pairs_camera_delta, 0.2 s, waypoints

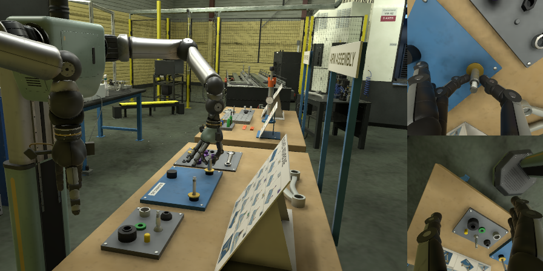R -326 148 811, -4 97 25, -45 -24 86, 126, tips 0 -75 145, 23 74 147, 0 74 147, -23 74 147. L 27 106 1365, -8 97 25, 89 -4 45, 16, tips 0 17 145, 23 -89 140, 0 -16 147, -23 -85 142. Base. Camera 499, 3 -97 -24

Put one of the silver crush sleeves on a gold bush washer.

R: position x=+0 y=+0 z=+0 index index_x=+0 index_y=+0 index_z=+0 middle middle_x=+0 middle_y=+0 middle_z=+0 ring ring_x=+0 ring_y=+0 ring_z=+0 | L: position x=+0 y=+0 z=+0 grip=+8 thumb thumb_x=+0 thumb_y=+5 thumb_z=+0 index index_x=+0 index_y=+0 index_z=+0 middle middle_x=+0 middle_y=-4 middle_z=+0 ring ring_x=+0 ring_y=+0 ring_z=+0 | base forward=+0 left=+0 turn_left=+0.0
